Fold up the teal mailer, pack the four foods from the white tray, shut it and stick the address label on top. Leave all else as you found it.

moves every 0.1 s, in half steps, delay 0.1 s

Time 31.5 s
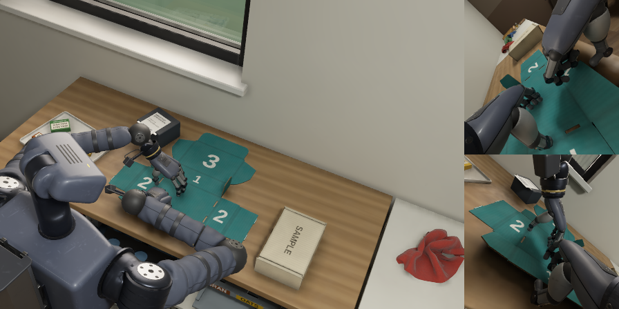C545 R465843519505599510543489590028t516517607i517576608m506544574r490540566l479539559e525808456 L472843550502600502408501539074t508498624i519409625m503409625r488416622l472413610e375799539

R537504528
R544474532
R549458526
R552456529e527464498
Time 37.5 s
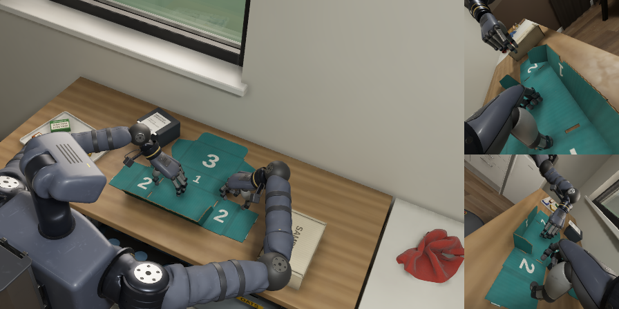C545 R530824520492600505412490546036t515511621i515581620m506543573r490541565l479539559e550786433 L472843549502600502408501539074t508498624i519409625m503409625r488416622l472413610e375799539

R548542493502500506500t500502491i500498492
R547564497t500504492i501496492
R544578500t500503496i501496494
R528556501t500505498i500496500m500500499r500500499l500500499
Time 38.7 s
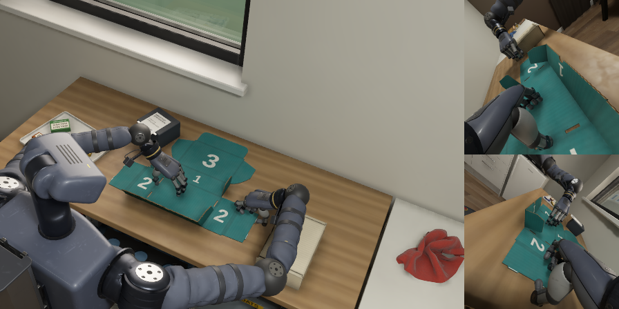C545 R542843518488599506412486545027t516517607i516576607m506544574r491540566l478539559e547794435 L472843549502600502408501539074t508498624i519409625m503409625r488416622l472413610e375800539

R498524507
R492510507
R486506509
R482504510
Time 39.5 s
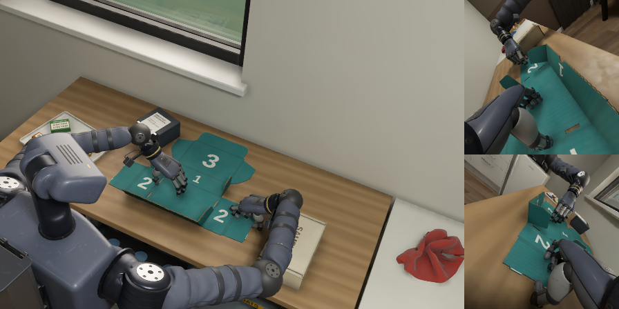C545 R539847520488599506412487545029t516515607i516576607m506544574r491540566l478539559e546795435 L473843549502600502408501539074t508498624i519409625m503410625r488416622l472413610e375800539

Rt501502499
R494504506
R494496506e503492501
R492486507t501503498
R488470508
R482460510t500504498
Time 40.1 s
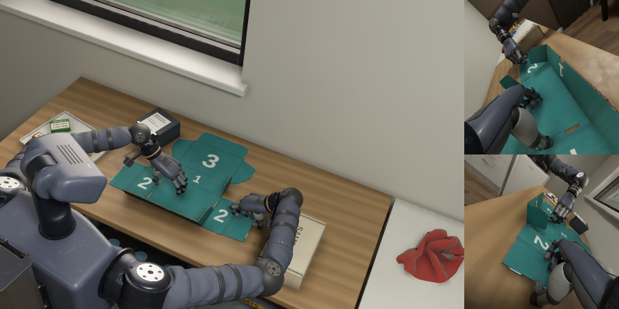C545 R539844520488599506412487546030t516515607i516576607m506544574r491540566l478539559e547793435 L473843549502600502408501540074t508498624i519409625m503410625r488416622l472413610e375800539

R470454516
R458456520
R449464525
R442478528t500504498
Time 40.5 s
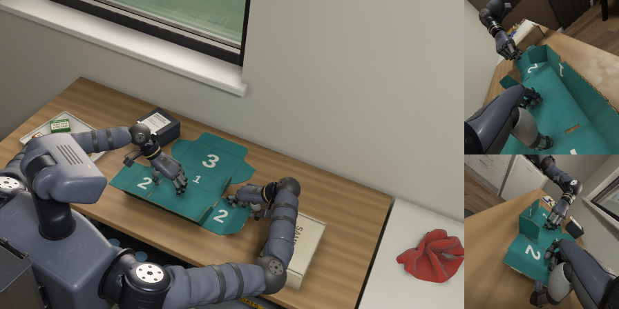C545 R533834523489599507412487546028t516517607i516576607m506544574r491540566l478539559e548790436 L473843549502600502408501539074t508498624i519409625m503410625r488416622l472413610e375800539

R439494531
R442506530e490502520
R468508519t500499500
R497500505t500498500
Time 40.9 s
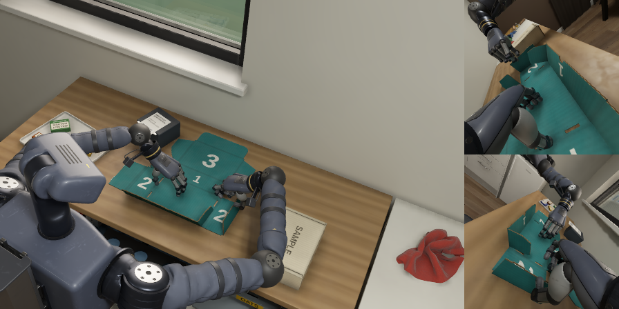C545 R522832528489599506412487545024t516521605i516576607m506544574r491540566l478539559e546789439 L472843549502600502408501539074t508498624i519409625m503409625r488416622l472413610e375799539

R530486490t500497501
R548470480t500497501
R536446475t500497501
R514432479
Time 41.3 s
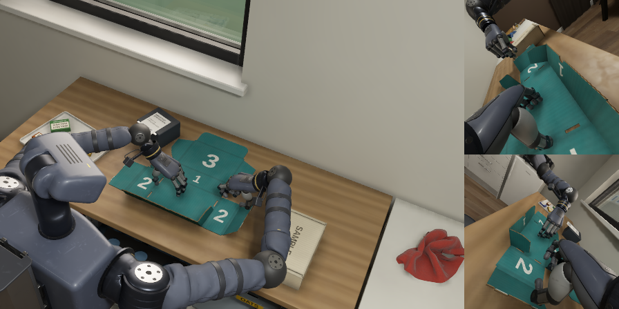C545 R529825524488599507412486545027t516518606i516576607m506544574r491540566l478539559e548787436 L472843549502600502408501539074t508498624i519409625m503410625r488416622l472413610e375799539

R501450489
R499484498
hold
hold
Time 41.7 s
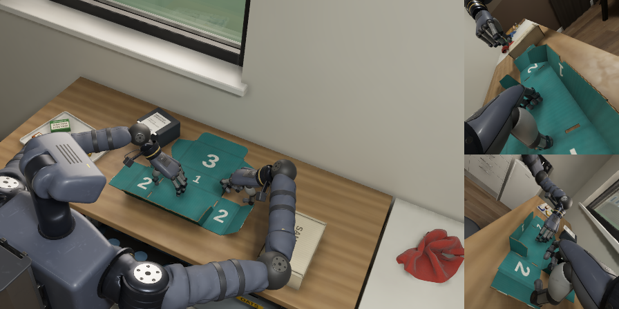C545 R529818522488599507412486545028t516517607i516576607m506544574r491540566l478539559e550784434 L472843549502600502408501539074t508498624i519409625m503410625r488416622l472413610e375799539

R520516489506500513500t500501500i500499500
R536530474513500525500t500504499i500496499m500500499r500501499l501500499e508528460
R545546464516500535500t501505500i501495501m500500501r500500501l501500500e504538454
R543550465519500538500t501505500i501496501m500500501
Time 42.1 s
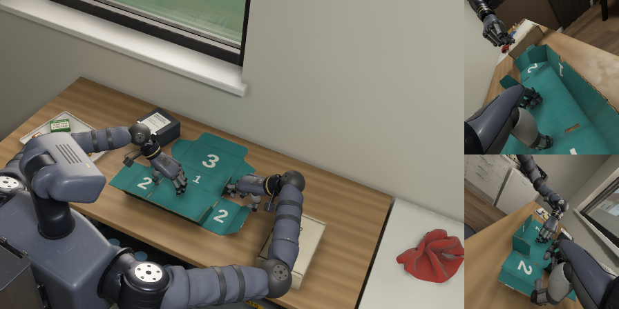C545 R534823517473595514415469543023t516520606i517573607m506544574r491540565l479539559e551789428 L472843549502600502408501539074t508498624i519409625m503410625r488416622l472413610e375799539

R537554471518500534500i500496500
R529556478513500527500i500495500
R510554491508500516500m500500499
R491550503t500503500
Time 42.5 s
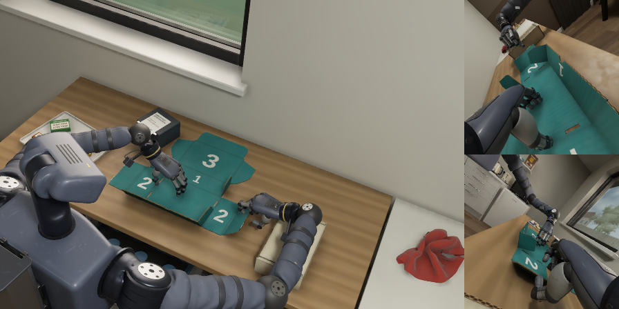C545 R539834512455586524424449539017t517523606i517568608m506544575r491540566l479539559e548798425 L472843549502600502408501539074t508498624i519409625m503410625r488416622l472413610e375799539

R473544515t500501500
R468538519t500502500i501496499m500500499r499501499l500500499
R477524514t500502500i500496500m500500501r499500500l499500500
Rt500504500i500495500m500500501
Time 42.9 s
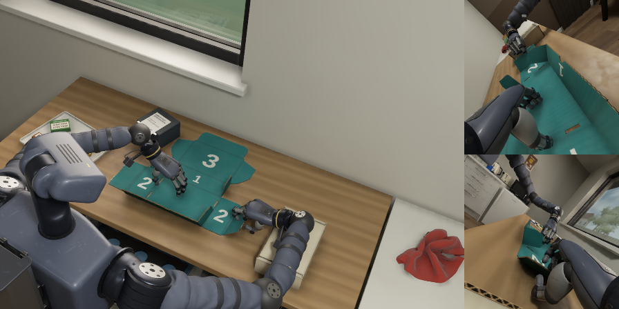C545 R533841514455586524424449539013t517526606i518564608m506543574r490540566l479539559e546802426 L472843549502600502408501539074t508498624i519409625m503410625r488416622l472413610e375799539

Rt500504500i500495500l500500501
Rt501504500i501495500
R501502504t501503500i501495500
Rt500503500i500495500
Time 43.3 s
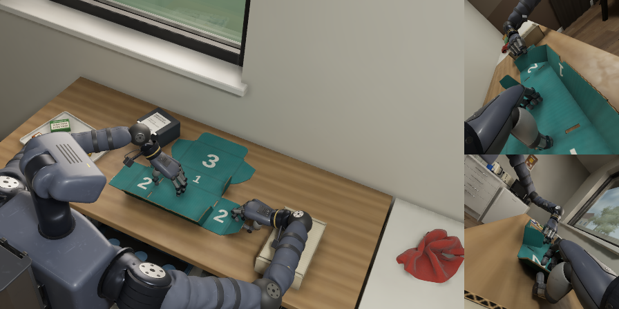C545 R533841514455586524424449539005t518531607i519559608m506543574r490540566l478539560e546802426 L472843549502600502408501539074t508498624i519409625m503410625r488416622l472413610e375799539

Rt500503500i501495500
Rt500504500i501495500
Rt500504500i501495500
Rt500504500
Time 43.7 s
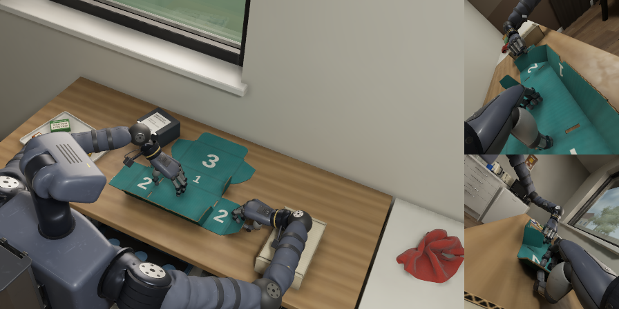C545 R533841514455586524424449539000t518535607i519553608m506543574r490540566l478539560e546802426 L472843549502600502408501539074t508498624i519409625m503410625r488416622l472413610e375799539

Rt500500499i500498499
Rt500504497i500495497m500500498r500501498l501500498
Rt501507495i501492494m500500497r500500497
R501502504497500497500t501509495i502491494m500500497l501500497
R490492509486500477500t501510495i502490494m500500497r500500497e516470497
R479480513476500453500m500500497r500500497l501500497
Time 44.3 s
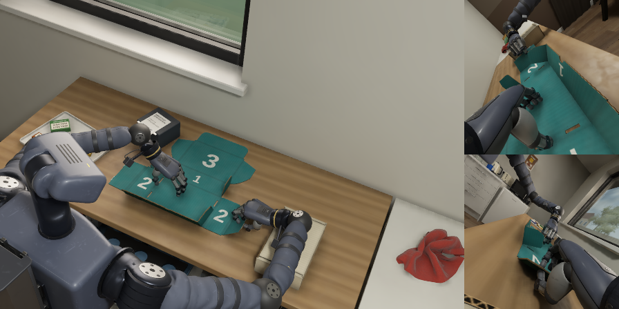C545 R533841514457587522422451540000t518535606i519552608m506544571r490540564l479539557e547800426 L472843549502600502408501539074t508498624i519409625m503410625r488416622l472413610e375799539

R468468519470500442500m500500497r500500497
R463462521471500444500m500500497r500500497l500500498
R463460521481500460500m500500497r500501497l500500498
R465460520489500480500
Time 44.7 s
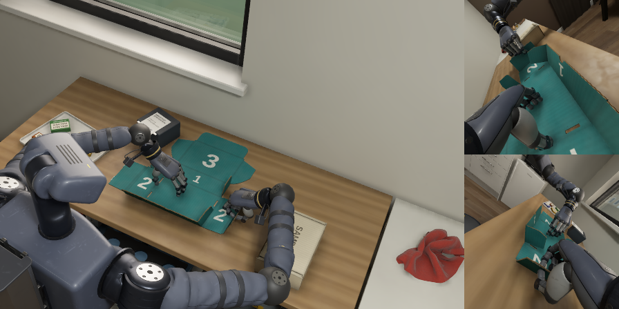C545 R527834517494600504411493545000t518536606i520550608m506544567r490540560l479540554e550788431 L472843549502600502408501539074t508498624i519409625m503410625r488416622l472413610e375800539

R465462520496500493500m500500497r500501498l500501498
R461464521497500497500
R457468523
R453474524t501508496m500501498r500501499l500501499e492486526
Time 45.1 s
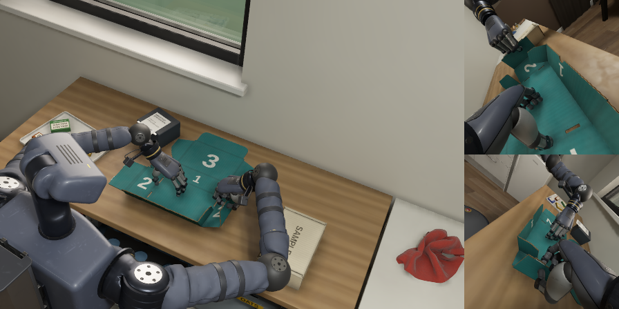C545 R520826521500600500411500546000t518536606i520550608m506544564r490541558l478540552e549785436 L472843549502600502408501540074t508498624i519409625m503410625r488416622l472413610e375800539

R450482527e490488527
R448492528e487496530
R450498527i502491493r500501499e486500528
R456502525t501506498i501492494e487502523
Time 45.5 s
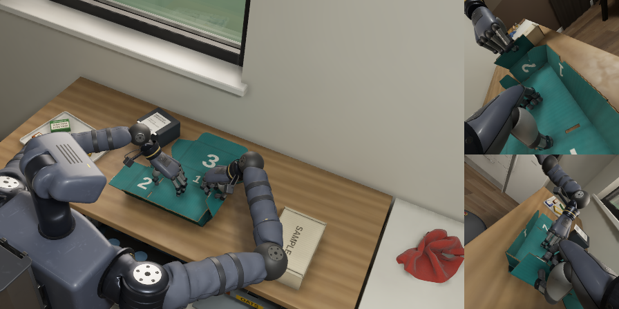C545 R509822526500600500411500546000t517536605i519552609m506545562r490541557l478541551e546783442 L472843549502600502408501539074t508498624i519409625m503410625r488416622l472413610e375799539

R472502518t500502500i501496498e492500513
Rt500499501i500499500r500499501
Rt500498500i499501499
Rt500496501i500502499
